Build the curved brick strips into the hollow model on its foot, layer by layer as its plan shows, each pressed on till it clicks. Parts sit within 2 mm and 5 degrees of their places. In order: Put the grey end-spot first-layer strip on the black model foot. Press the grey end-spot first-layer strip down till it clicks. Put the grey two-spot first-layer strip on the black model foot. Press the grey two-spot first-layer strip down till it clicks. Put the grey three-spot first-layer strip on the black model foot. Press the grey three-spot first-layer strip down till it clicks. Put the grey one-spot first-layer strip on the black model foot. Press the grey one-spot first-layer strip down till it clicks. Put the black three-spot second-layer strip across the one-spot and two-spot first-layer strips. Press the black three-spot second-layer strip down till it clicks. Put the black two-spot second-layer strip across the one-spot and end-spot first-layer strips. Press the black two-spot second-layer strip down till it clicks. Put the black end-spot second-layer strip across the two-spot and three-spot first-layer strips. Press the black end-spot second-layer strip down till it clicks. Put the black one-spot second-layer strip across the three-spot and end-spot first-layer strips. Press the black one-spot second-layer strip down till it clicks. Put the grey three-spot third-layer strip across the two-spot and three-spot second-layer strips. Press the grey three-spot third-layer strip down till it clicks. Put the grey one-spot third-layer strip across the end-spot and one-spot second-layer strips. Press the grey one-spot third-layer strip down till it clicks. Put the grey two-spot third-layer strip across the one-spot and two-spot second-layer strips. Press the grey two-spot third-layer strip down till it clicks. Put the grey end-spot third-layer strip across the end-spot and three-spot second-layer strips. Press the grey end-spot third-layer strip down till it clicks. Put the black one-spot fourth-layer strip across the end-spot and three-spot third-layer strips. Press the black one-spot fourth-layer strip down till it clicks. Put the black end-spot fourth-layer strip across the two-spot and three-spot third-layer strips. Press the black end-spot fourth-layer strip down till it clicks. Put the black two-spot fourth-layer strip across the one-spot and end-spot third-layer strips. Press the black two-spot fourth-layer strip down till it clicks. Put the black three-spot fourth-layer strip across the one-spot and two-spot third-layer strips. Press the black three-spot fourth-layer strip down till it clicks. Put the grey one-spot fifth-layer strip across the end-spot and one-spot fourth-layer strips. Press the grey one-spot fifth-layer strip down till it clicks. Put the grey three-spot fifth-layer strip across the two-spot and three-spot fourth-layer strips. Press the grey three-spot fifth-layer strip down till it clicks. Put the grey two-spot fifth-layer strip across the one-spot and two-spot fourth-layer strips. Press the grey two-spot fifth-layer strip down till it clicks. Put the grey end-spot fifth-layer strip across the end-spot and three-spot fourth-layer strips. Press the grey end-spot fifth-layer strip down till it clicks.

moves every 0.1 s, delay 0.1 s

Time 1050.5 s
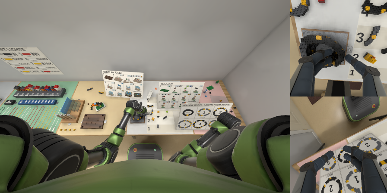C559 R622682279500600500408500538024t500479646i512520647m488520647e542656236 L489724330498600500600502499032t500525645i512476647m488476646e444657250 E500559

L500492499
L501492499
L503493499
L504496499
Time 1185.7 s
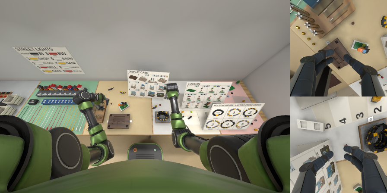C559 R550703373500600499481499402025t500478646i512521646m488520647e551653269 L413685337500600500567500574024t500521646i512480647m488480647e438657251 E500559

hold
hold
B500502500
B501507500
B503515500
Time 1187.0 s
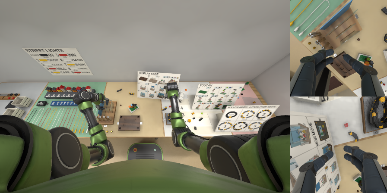C559 R550703373500600500482500402025t500478646i512521646m488520647e551653270 L412685337500600500567500574024t500521646i512480647m488480647e438657251 E500559

B512568500
B513569499
B513570500
B512570500
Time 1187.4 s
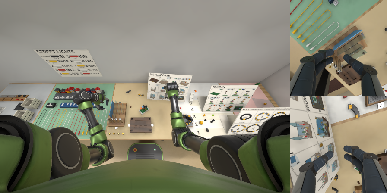C559 R550703373500600500482500402025t500478646i512521646m488520647e551653270 L413685337500600500567500574024t500521646i512480647m488480647e439657251 E500559

L501499499 B512568500
B512566499
B511562499
B510558500
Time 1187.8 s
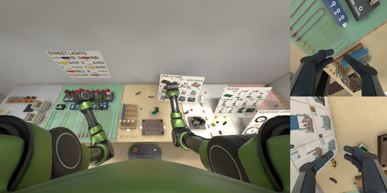C559 R550703373500600500482500402025t500478646i512521646m488520647e552653270 L413685337500600500567500574024t500521646i512480647m488480647e439657251 E500559

B509553500
B508547500
B507540499
B506532500
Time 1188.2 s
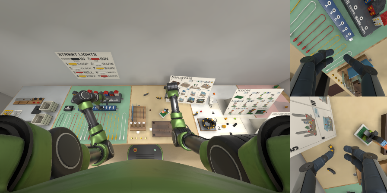C559 R551703373500600499482500402025t500478646i512521646m488520647e552653270 L413686337501600500567500574024t500521646i512480647m488480647e439657251 E500559

B505525500
B503516500
B501508500
hold
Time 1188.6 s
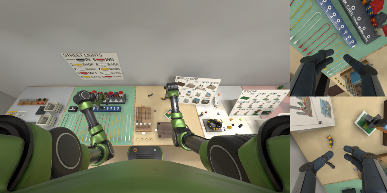C559 R551703373500600499482500402025t500478646i512521646m488520647e553653270 L413686337501600500567500574024t500521646i512480647m488480647e440657251 E500559

hold
hold
hold
hold
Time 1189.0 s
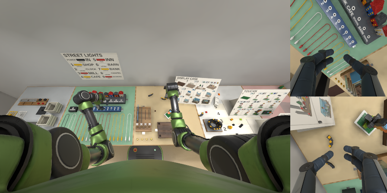C559 R550703373500600500482500402025t500478646i512521646m488520647e551653270 L412685337500600500567500574024t500521646i512480647m488480647e438657251 E500559

R499509504
R501519510499501500500
R503534517
R503544523498502500500
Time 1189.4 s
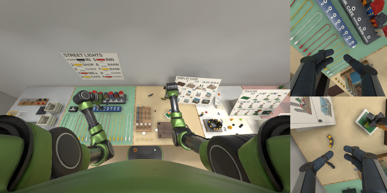C559 R550705374500600499482499402025t500478646i512521646m488520647e552653271 L413685337500600500567500574024t500521646i512480647m488480647e439657251 E500559

R503549522
R502547519499502500500
R501538512499501501500
R501528506
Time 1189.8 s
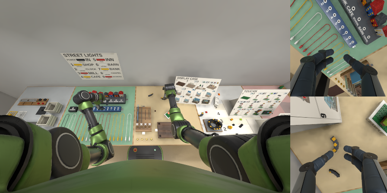C559 R551720381500600497480497402025t500478646i512521646m488521647e551649281 L412685337500600500567500574024t500521646i512480647m488480647e438657251 E500559

R501516502
hold
R500502499
R500500499
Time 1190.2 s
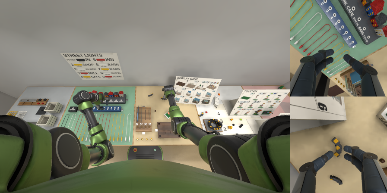C559 R551728383499600496480496402025t500478646i512521646m488521647e551647285 L413685337500600500567500574024t500521646i512480647m488480647e438657251 E500559

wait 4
R501499499
hold
hold
R501506499500499500500
R501513499500498500500
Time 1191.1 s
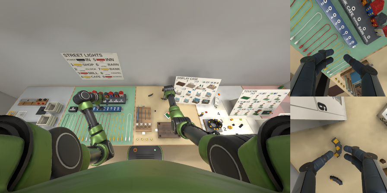C559 R551728383499600496480496402025t500478646i512521646m488521647e551647285 L413685337500600500567500574024t500521646i512480647m488480647e438657251 E500559

R501519499
R501519499500498500500
R500516498
R500512498
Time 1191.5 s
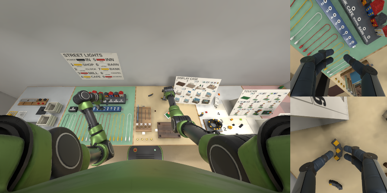C559 R551733383499600496482496402025t500478646i512521646m488521647e551646287 L413685337500600500567500574024t500521646i512480647m488480647e438657251 E500559

hold
hold
hold
hold
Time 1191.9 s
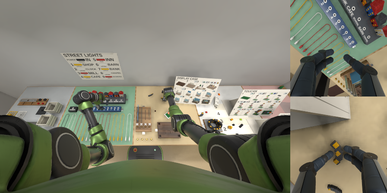C559 R551736383499600496482496402025t500478646i512521646m488521647e551645289 L413685337500600500567500574024t500521646i512480647m488480647e438657251 E500559

Rt500506500i500495500m500495500
hold
Rm500495500
Rt500506500i500495500m500495500
Rt500501500i500495500m500499500
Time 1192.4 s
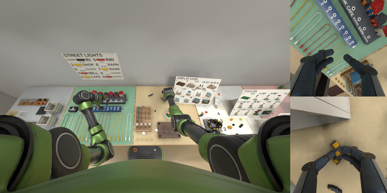C559 R551736383499600496482496402016t500483646i512517646m488517647e551645289 L413685337500600500567500574024t500521646i512480647m488480647e438657251 E500559

hold
Rt500504499i500499500m500497499
Rt500507498i500498499m500495499
R501501500
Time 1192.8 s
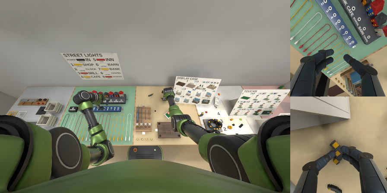C559 R551736383499600496482496402014t500484646i512514647m488516647e551646289 L413685337500600500567500574024t500521646i512480647m488480647e438657251 E500559

R501503499
R501504499i500497499m500494498
hold
R500504498
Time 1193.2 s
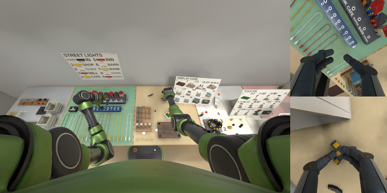C559 R552737384499600496482496402012t500486645i512515647m488517647e551645289 L413685337500600500567500574024t500521646i512480647m488480647e439657251 E500559

hold
hold
R500491498502500500500
R500479497504501500500
R501465498507510500500
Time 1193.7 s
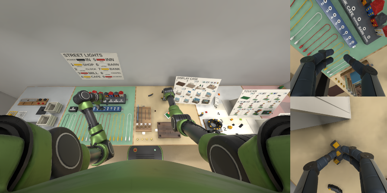C559 R551736383499600497482497402012t500486646i512515647m488517647e551645289 L413685337500600500567500574024t500521646i512480647m488480647e438657251 E500559

R501458497508521500500
R504458495507534501500
R507462493507543502500
R512467490507548503500
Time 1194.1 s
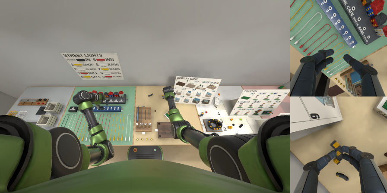C559 R552723383499600505459505409012t500486646i512515647m488516647e551650280 L413685337500600500567500574024t500521646i512480647m488480647e438657251 E500559

R517474486507550504500
R523481482506550505500
R526488478506550505500
R529494476506550506500
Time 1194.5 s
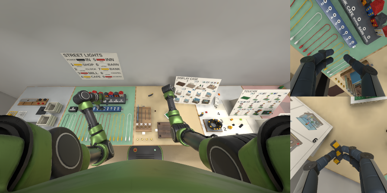C559 R557715378499599514417507445012t500486646i512515647m488516647e550651275 L413685337500600500567500574024t500521646i512480647m488480647e438657251 E500559

R529497475506550506500
R530498476507550507500
R529500476507549508500
R529500476507549509500
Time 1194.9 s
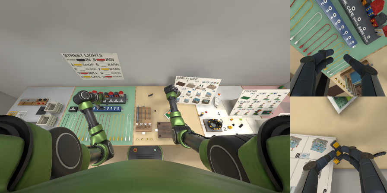C559 R567714371502598522400502499012t500486646i512515647m488516647e551652273 L413685337500600500567500574024t500521646i512480647m488480647e438657251 E500559

R529500476507549510500
R529500476507549510500
R529500476508548510500
R529500475508548511500
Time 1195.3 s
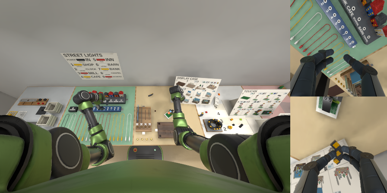C559 R576714364505596529415489551012t500486646i512515647m488516647e554653271 L413685337500600500567500574024t500521646i512480647m488480647e438657251 E500559

R529500475509548512500
R529499475509548512500
R529499476510548512500
R528500476510547513500
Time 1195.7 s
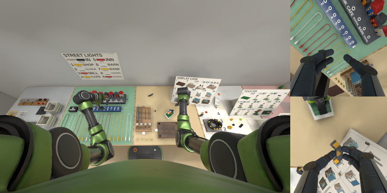C559 R586714356510593535456473586012t500486646i512515647m488516647e556654267 L413685337500600500567500574024t500521646i512480647m488480647e438657251 E500559

R528500476511547513500
R528500476512547514500
R529500475511547514500
R529499475510546515500t500504499i500496498
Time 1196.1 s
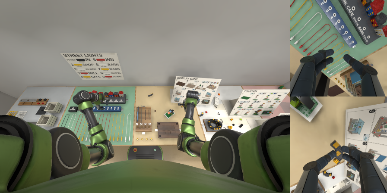C559 R595714349516590540510458590012t500486646i512515647m488516647e558655262 L412685337500600500567500574024t500521646i512480647m488480647e438657251 E500559

R529499476508546516500
R529499476507547517500
R529499477505547518500
R529499477503547518500
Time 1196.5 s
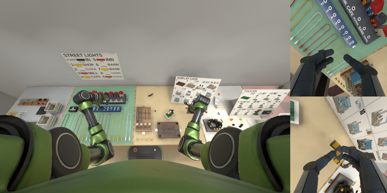C559 R605714341521590538561457567012t500485646i512514646m488516647e560656257 L412685337500600500567500574024t500521646i512480647m488480647e438657251 E500559

R529499477502547518500
R529499477502547517500
R529499477502547516500
R529499477502547515500
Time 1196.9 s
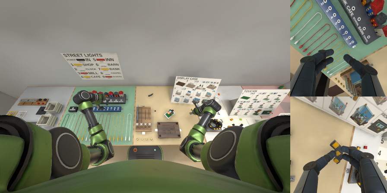C559 R614714334520593530593472523012t500485646i512514646m488516647e562656256 L412685337500600500567500574024t500521646i512480647m488480647e438657251 E500559

R529499477502548514500
R528499477501548514500
R528500476501549513500
R528500477501549513500
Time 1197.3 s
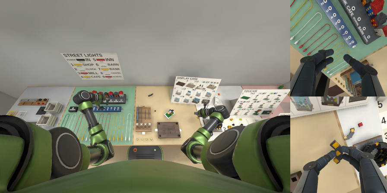C559 R623714326518596520595488470012t500485646i512514646m488516647e564656254 L412685337500600500567500574024t500521646i512480647m488480647e438657251 E500559

R528500477501549512500
R528499477501549511500
R529499477500549510500
R529499477500549509500
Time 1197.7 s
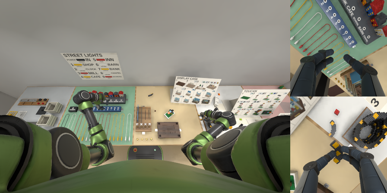C559 R633714319514598512565500424012t500485646i512514646m488516647e564656252 L412685337500600500567500574024t500521646i512480647m488480647e438657251 E500559

R529499477500549508500
R528499477499549508500t500505498i500498500
R528499477498549507500
R528500477498550507500
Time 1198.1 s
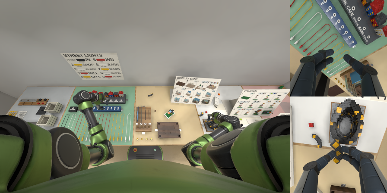C559 R642714311508600505515503401012t500485646i512514646m488516647e564656250 L412685337500600500567500574024t500521646i512480647m488480647e438657251 E500559

R528502478497549506500
R525505481498544505500
R520507485497538504500
R513509489498529503500
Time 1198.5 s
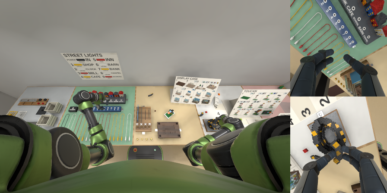C559 R651715304501600499462500408012t500485646i512515647m488516647e566656251 L412685337500600500567500574024t500521646i512480647m488480647e438657252 E500559

R508509493498521502500
R503506496499513501500
hold
R500500499
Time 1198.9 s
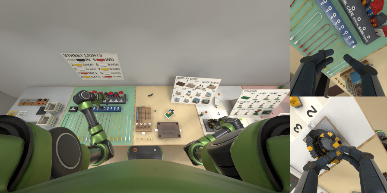C559 R654718302498600497441497419012t500485646i512515647m488516647e567656251 L412685337500600500567500574024t500521646i512480647m488480647e438657251 E500559

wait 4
R499500499
hold
hold
R497502499
R495505498
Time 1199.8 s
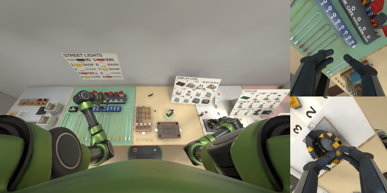C559 R654718302498600497440497420012t500485646i512515647m488516647e567656251 L412685337500600500567500574024t500521646i512480647m488480647e438657251 E500559

R495507499
R497507499
R499506499
R500504499
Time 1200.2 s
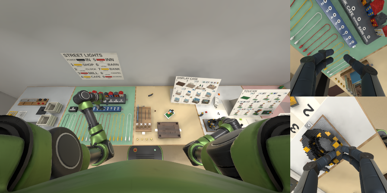C559 R653721302498600497440497420012t500485646i512515647m488516647e566656251 L412685337500600500567500574024t500521646i512480647m488480647e438657251 E500559

R500502499
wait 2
Rt500502499i500498499m500497499
Rt500501500i500500501m500499500
Rt500499500i500502500m500502500
Rt500497500i500503500m500503500
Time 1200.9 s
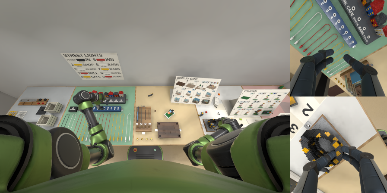C559 R653721302498600497440497420014t500485646i512515647m488516647e567656251 L412685337500600500567500574024t500521646i512480647m488480647e438657252 E500559

Rt500496500i500504500m500504500
Ri500503500
Rt500497500m500501500
Rm500499500
R499498499
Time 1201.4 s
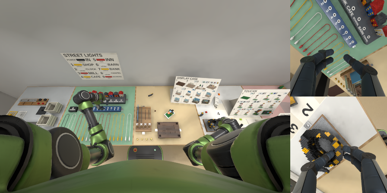C559 R653722302498600497440497420022t500480646i512519647m488520647e567656251 L412685337500600500567500574024t500521646i512480647m488480647e438657251 E500559

R499496499t500500499
R499494499
R500491499
R501491500m500500499
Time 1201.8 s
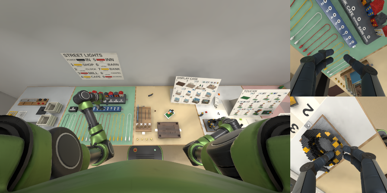C559 R652720302498600497440497420021t500480645i512519647m488519647e566656251 L412685337500600500567500574024t500521646i512480647m488480647e438657251 E500559

R502493502
R502496503
hold
hold
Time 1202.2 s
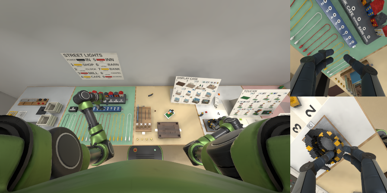C559 R653719303498600497440497420021t500480645i512519647m488519646e567656251 L412685337500600500567500574024t500521646i512480647m488480647e438657251 E500559

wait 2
R503499504
R507499509
R508499511
R507501509
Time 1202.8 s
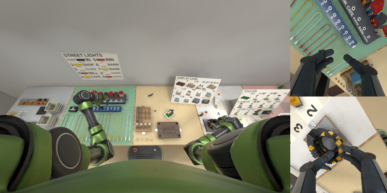C559 R654718304498600497440497420021t500480645i512519647m488519646e568655252 L412685337500600500567500574024t500521646i512480647m488480647e438657252 E500559

R504504505
R502506502
R500509499500499500500
R498511498
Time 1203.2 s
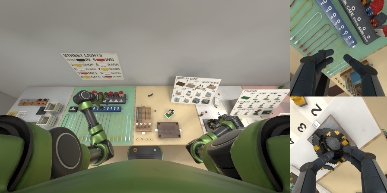C559 R656719307498600497440497420021t500480645i512519647m488519646e571655254 L412685337500600500567500574024t500521646i512480647m488480647e438657251 E500559

R499514499
R499516499
Rm500501502
hold
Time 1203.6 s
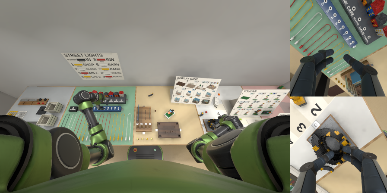C559 R657720307498600497441496419021t500480645i512518645m488518645e573654255 L413686338501600500567500574024t500521646i512480647m488480647e439657252 E500559

R499508499m500501503
R499503499i500501503m500502503
R499498499m500502503
R498495497i500502503
